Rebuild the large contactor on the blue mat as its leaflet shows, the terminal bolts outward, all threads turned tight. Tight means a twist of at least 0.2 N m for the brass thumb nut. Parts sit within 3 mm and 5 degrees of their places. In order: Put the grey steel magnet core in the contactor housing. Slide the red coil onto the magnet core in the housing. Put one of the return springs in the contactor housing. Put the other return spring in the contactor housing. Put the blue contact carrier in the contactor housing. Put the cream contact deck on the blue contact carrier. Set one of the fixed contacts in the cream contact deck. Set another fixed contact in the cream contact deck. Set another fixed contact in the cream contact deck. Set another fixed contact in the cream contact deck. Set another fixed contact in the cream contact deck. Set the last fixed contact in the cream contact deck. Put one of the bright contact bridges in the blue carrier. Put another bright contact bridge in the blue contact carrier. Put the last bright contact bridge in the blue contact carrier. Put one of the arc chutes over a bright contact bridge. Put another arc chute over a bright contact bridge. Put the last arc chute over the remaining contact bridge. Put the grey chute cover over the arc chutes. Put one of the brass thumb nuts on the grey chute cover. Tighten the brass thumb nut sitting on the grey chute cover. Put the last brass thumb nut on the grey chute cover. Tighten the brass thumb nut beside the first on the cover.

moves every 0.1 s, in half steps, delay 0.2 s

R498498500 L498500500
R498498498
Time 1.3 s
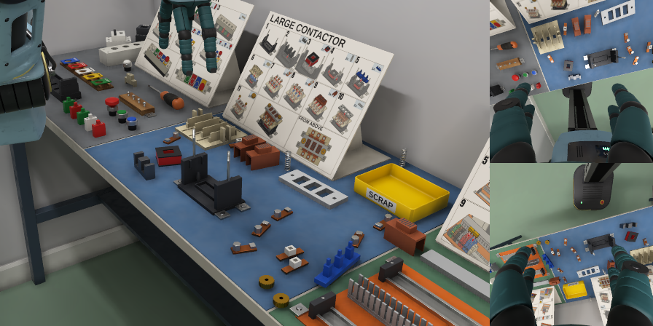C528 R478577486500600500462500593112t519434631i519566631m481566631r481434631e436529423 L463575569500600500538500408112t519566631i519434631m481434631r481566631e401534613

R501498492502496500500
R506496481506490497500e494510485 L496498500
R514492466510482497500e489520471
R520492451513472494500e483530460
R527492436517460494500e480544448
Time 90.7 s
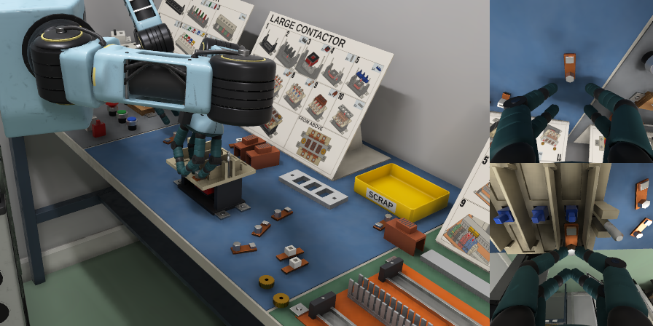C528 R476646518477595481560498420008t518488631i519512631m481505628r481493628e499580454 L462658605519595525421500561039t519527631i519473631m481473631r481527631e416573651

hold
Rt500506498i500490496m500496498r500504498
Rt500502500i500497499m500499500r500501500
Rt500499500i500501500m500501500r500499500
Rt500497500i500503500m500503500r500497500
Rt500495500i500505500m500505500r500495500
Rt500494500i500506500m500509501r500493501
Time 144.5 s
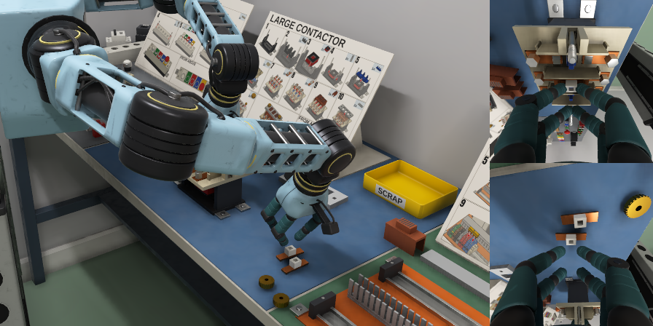C528 R521658485479591535414500449015t519484631i519516631m481516631r481485631e476582421 L483642537475591532420499439011t519513631i519486631m481495628r481508628e461573585

hold
hold
hold
hold
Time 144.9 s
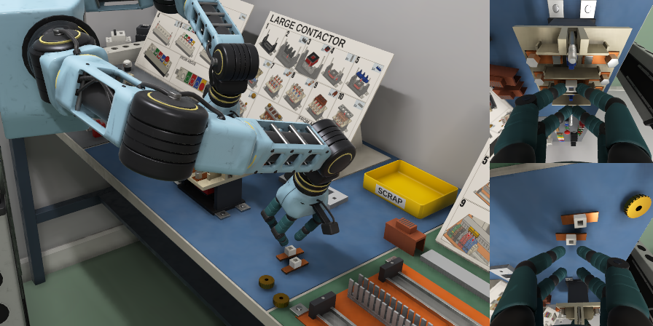C528 R521658485479591535414500449015t519484631i519516631m481516631r481485631e476582421 L483642537475591532420499439011t519513631i519486631m481495628r481508628e461573585

hold
hold
hold
hold
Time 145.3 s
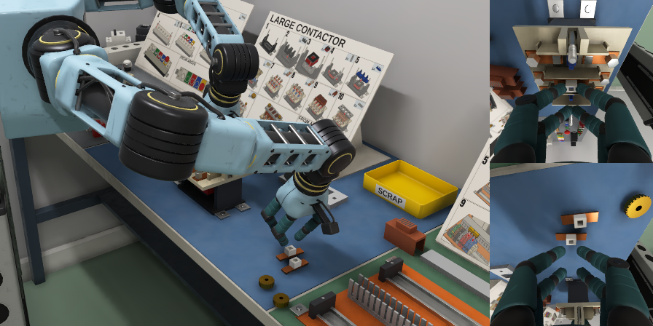C528 R521658485479591535414500449015t519484631i519516631m481516631r481485631e476582421 L483642537475591532420499439011t519513631i519486631m481495628r481508628e461573585

hold
hold
hold
hold
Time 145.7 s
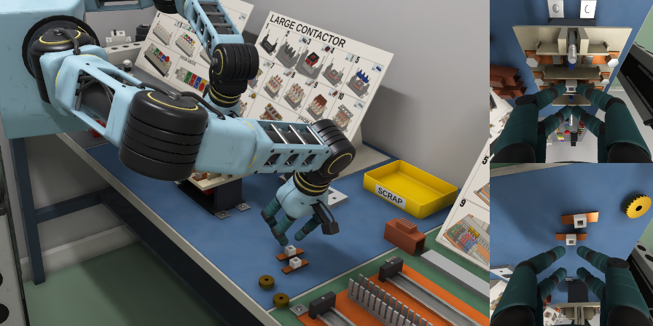C528 R521658485479591535414500449015t519484631i519516631m481516631r481485631e476582421 L483642537475591532420499439011t519513631i519486631m481495628r481508628e461573585

hold
hold
hold
hold
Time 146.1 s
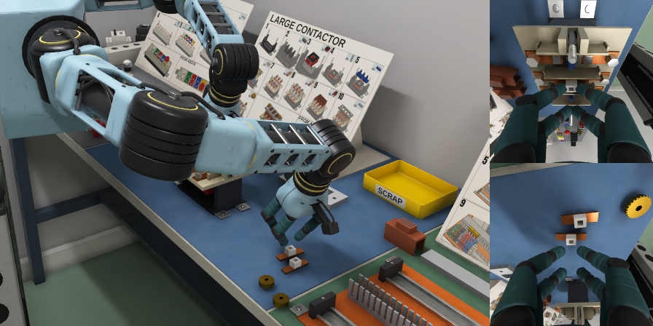C528 R521658485479591535414500449015t519484631i519516631m481516631r481485631e476582421 L483642537475591532420499439011t519513631i519486631m481495628r481508628e461573585

hold
hold
hold
hold
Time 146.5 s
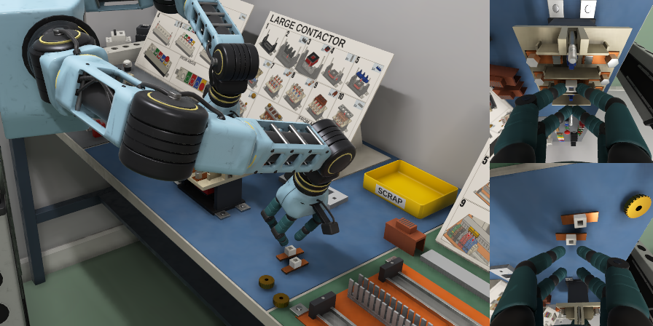C528 R521658485479591535414500449015t519484631i519516631m481516631r481485631e476582421 L483642537475591532420499439011t519513631i519486631m481495628r481508628e461573585

hold
hold
hold
hold
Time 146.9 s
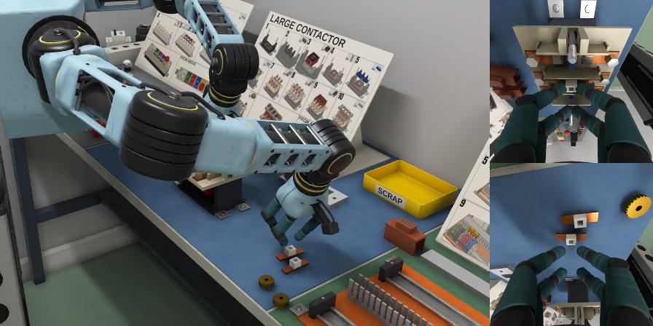C528 R521658485479591535414500449015t519484631i519516631m481516631r481485631e476582421 L483642537475591532420499439011t519513631i519486631m481495628r481508628e461573585

hold
hold
hold
hold
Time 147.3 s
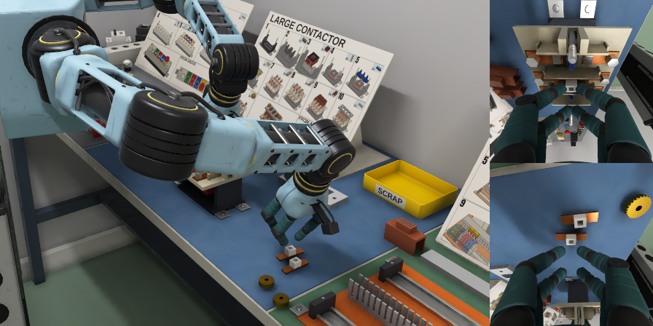C528 R521658485479591535414500449015t519484631i519516631m481516631r481485631e476582421 L483642537475591532420499439011t519513631i519486631m481495628r481508628e461573585

hold
hold
hold
hold
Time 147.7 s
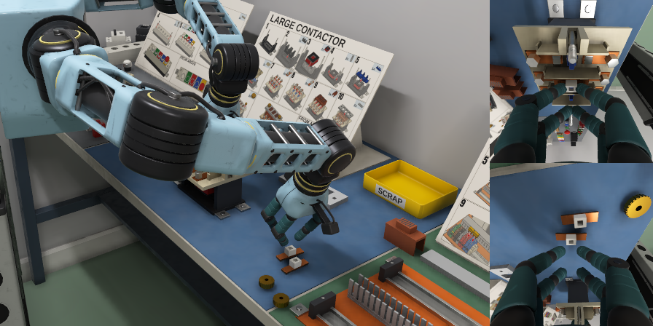C528 R521658485479591535414500449015t519484631i519516631m481516631r481485631e476582421 L483642537475591532420499439011t519513631i519486631m481495628r481508628e461573585

hold
hold
hold
hold
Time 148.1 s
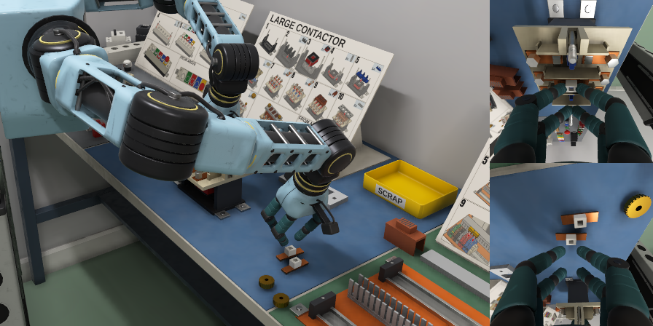C528 R521658485479591535414500449015t519484631i519516631m481516631r481485631e476582421 L483642537475591532420499439011t519513631i519486631m481495628r481508628e461573585

hold
hold
hold
hold
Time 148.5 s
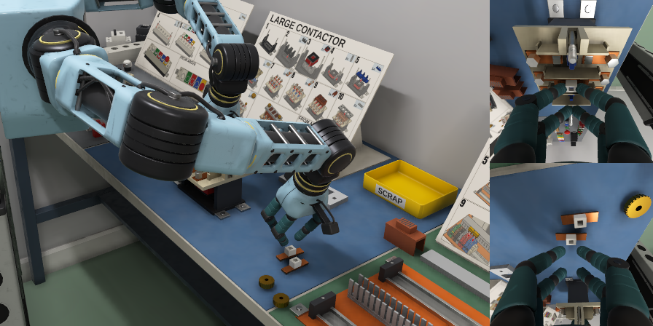C528 R521658485479591535414500449015t519484631i519516631m481516631r481485631e476582421 L483642537475591532420499439011t519513631i519486631m481495628r481508628e461573585

hold
hold
hold
hold
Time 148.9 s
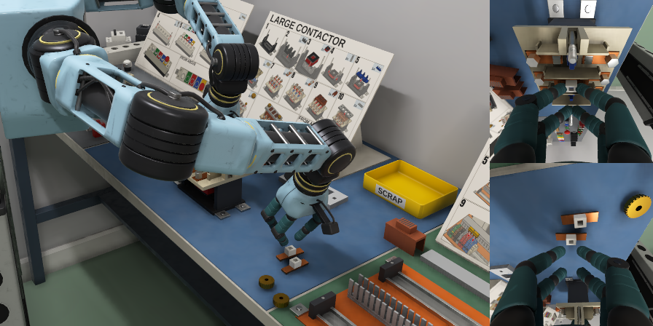C528 R521658485479591535414500449015t519484631i519516631m481516631r481485631e476582421 L483642537475591532420499439011t519513631i519486631m481495628r481508628e461573585

hold
R498504500t500495500i500505500m500505500r500494500
R498510502
R498518502 Lt500494499i500512495m500503499
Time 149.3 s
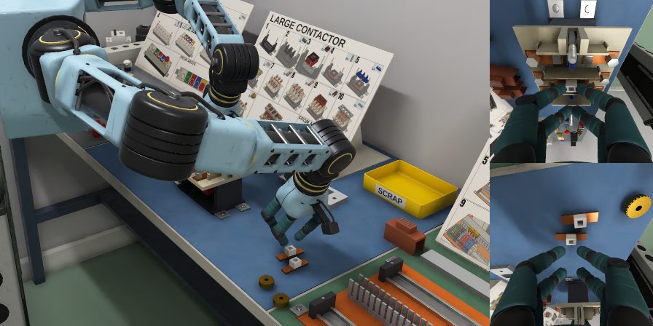C528 R521658485479591535414500449015t519484631i519516631m481516631r481485631e476582421 L483642537475591532420499439011t519513631i519486631m481495628r481508628e461573585

R498522504
R498522502
R498520502 Lt500492497i500514494m500505497r500495498
R498512500498502500500 Li500515494m500506497r500494498
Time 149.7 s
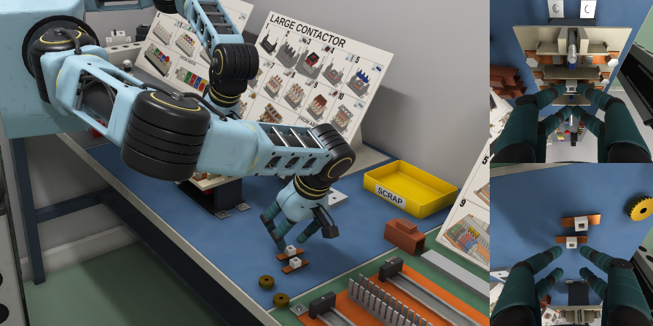C528 R522660486479591535414500449025t519479631i519520631m481521631r481479631e477582422 L483642537475591532420499439011t519514631i519486631m481495629r481508628e461573585

Lt500491496i500516493m500507496r500493497
Lt500495498i500509496m500501500r500499500
R496500502500500500500
hold
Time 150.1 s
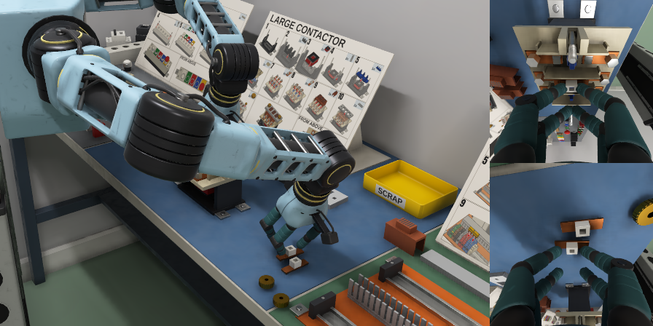C528 R522663486479591535414500449025t519479631i519520631m481521631r481479631e477583423 L483642537475591532420499439011t519514631i519487631m481495628r481508628e461573585

Li500510496r500498499
Rt500505500i500495500m500495500r500505500 Lt500496498i500507497
Rr500510500 Lt500499500i500503500m500501500r500499500
R498500500t500506500i500495500m500495500 Lt500501500i500499500m500499500r500501500
Rt500506500i500495500m500495500r500504500 Lt500503500i500497500m500497500r500504500
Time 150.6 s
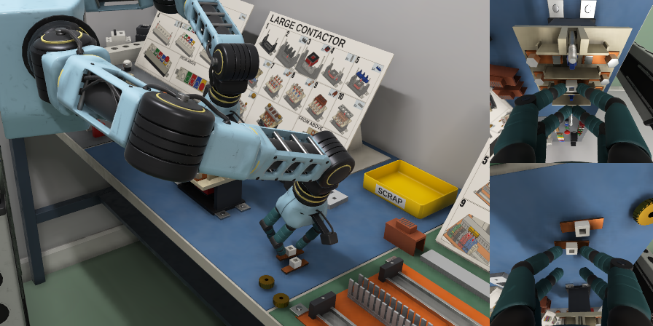C528 R522663486479591535414500449019t519483631i519518631m481518631r481483631e477583423 L483642537475591532420499439012t519514631i519486631m481494629r481508629e461573585

Rt500505500i500495500m500495500r500503500 L496496502t500505500i500495500m500495500r500506500
Rt500504498i500494498m500494498r500505498 L496486502t500517500i500483500m500480502r500517502
Rt500510495i500484492m500485493r500515493 L498470502502496500500t500517500m500480502r500517502
Rt500515492i500476487m500479488r500522488 L505452509500478500500t500510500i500490500r500514502
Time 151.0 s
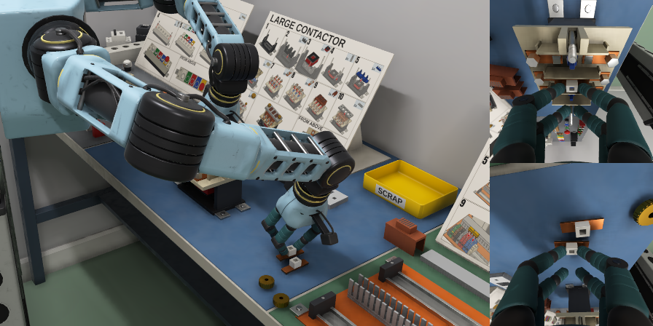C528 R522663486479591535414500449013t519486632i519515632m481512631r481489631e477583423 L483642537475591532420499439025t519521631i519480631m481488630r481515629e461573585

R498496500t500509496i500485493m500491495r500510495 L514444516500456500500t500501500i500497500m500491501
R496482502t500505498i500491496m500498499r500502499 L528462531500424498500m500495500r500504500
R495462507t500506498i500490496r500503499 L537486540500400498500
R486428518500498500500i500489495m500496498r500504498e489482491 L544510547500382498500e498514553
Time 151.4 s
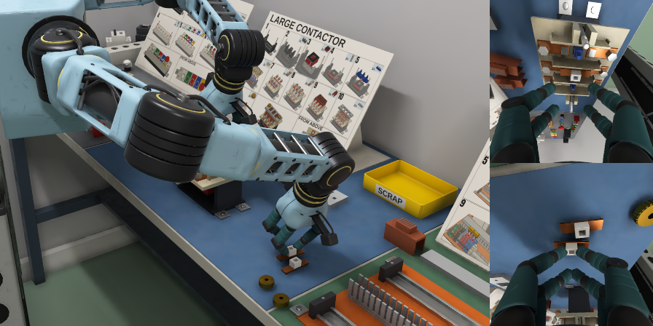C528 R522663486479591535414500449011t519487630i519514630m481507628r481495628e477583423 L485635539470591527433500425044t519530631i519470631m481472631r481528631e461570588

R474400533t500507497i500488495m500495498r500505498e487478489 L546520549500376498500r500501500e495516561
R453386560500496500500t500508496i500486494m500494497r500506497e491476495 L544526551500372498500e494516567
R432386587500494500500t500510496i500484493m500491496r500509496e502474504 L544526551500372498500
R414394607500490500500t500512495i500481491m500488494r500512494 L542528551500372498500
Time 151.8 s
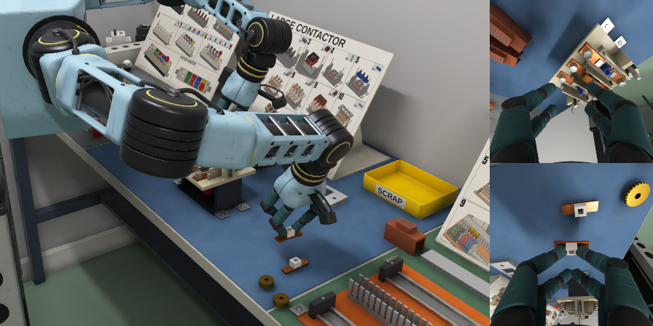C528 R519650490479591535414500449011t519487630i519514630m481507628r481495628e475580421 L492637545460592503492500400043t519530631i519470631m481470631r481529631e460572597

R405402620500490502500t500514495i500478490m500486493r500514493 L544528551500372498500
R402406624500490502500t500515493i500476488m500484491r500516491 L542528551502370498500
R400412627500490502500t500517492i500473486m500481489r500518489 L542526549502370498500
R398432629502490502500i500474486 L542526547502370500500
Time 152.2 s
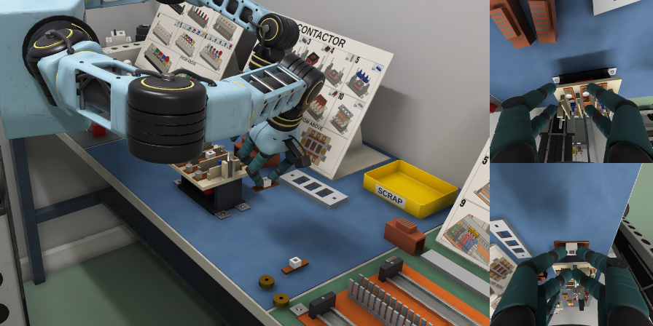C528 R506634507478592533417500445010t519487630i519514630m481507628r481496628e478575424 L499641553468592478558500418043t519530631i519470631m481470631r481529631e457574610

R400464625502490502500 L540526548500372500500e465488565
R419512600502492502500 L540526546500372498500
R444554569e541494558 L540526546502376498500
R466568538 L535522540502386500500
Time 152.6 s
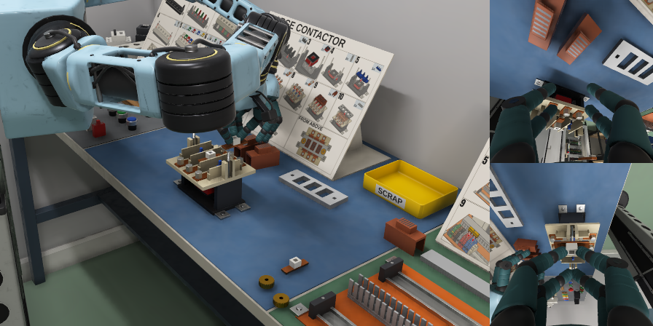C528 R492627526476592532420500440010t519488630i519514630m481507628r481496628e487570434 L507646559490592463597500474043t519529631i519470631m481470631r481529631e451573621

R482562516 L532518532500400500500
R491540505 L523514525500422500500
R496522500 L516510518500444500500
Rt500514494i500477488m500485492r500514492 L507504511500468500500
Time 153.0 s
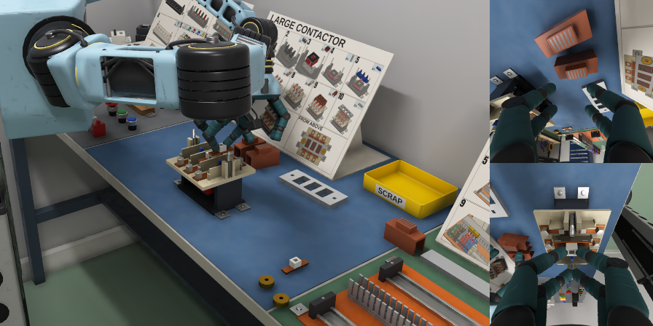C528 R488636531475591532420500440010t519488630i519514630m481507628r481496628e490571439 L513649565511593464595500530043t519529631i519470631m481470631r481529631e448568625

Rt500508497i500485494m500493497r500507497 L503502506500484500500
Rt500506498i500488495m500496498r500504498
hold
Rr500504498
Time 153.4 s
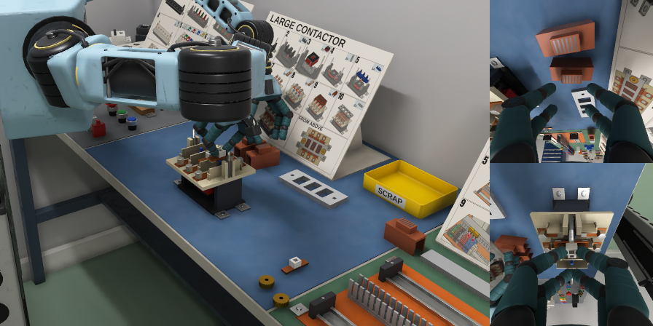C528 R488638531475591533420500440011t519487630i519514630m481507628r481495628e491572439 L514650567516593466590501544043t519529631i519470631m481470631r481529631e448567625

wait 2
R496502500498498498500
R498508500496496496500
R498512500
R498512500498498496500
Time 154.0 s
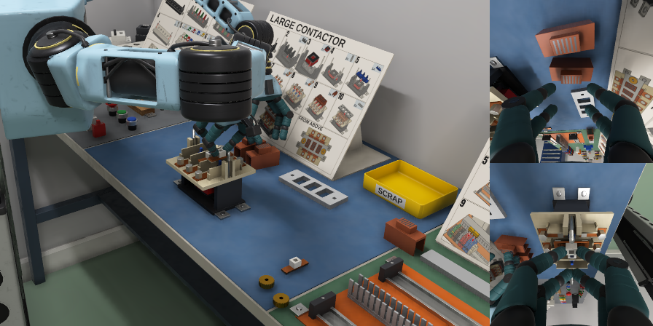C528 R488638531475592532421500439011t519487630i519514630m481508628r481495628e491571439 L514650567516593466590500544043t519529631i519470631m481470631r481529631e448567625

R498512500
R498514500
R496516500
R498498500t500510496i500484493m500491496r500509496
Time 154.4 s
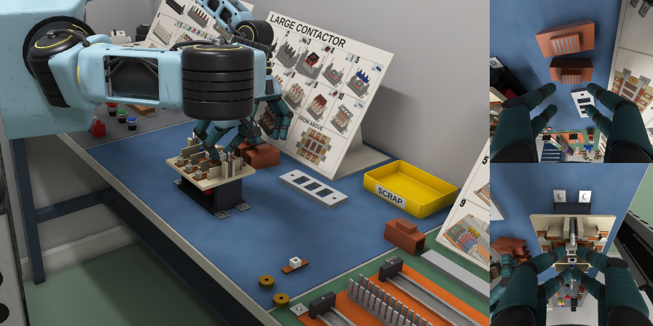C528 R488640531477592531421501438011t519487630i519514630m481508628r481495628e491572440 L514650567516593466590500544043t519529631i519470631m481470631r481529631e448567625

R498498500
Ri500485494
hold
hold
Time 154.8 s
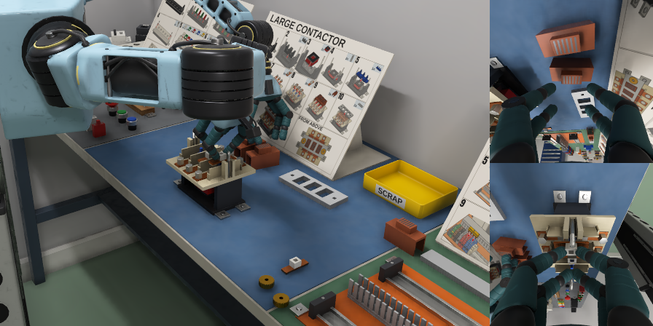C528 R488640531477592530421500438011t519487630i519513630m481507628r481496628e491572440 L514650567516593466590501544043t519529631i519470631m481470631r481529631e448567625

hold
Rt500507498i500489496m500495498r500504498
hold
R498498500i500488496
